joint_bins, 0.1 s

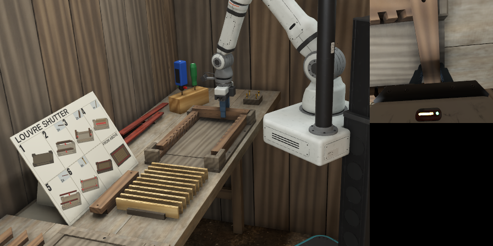R joints -16 36 123 0 21 -18, 475 121 45, 0 0 -100, 56 -83 0, 39. Torso joints 529. Base. Camera -1087 1289 769, 79 -49 -36, -55 -83 -7

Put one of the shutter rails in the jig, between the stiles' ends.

128 129 128 128 126 128 67 128 128 128 128
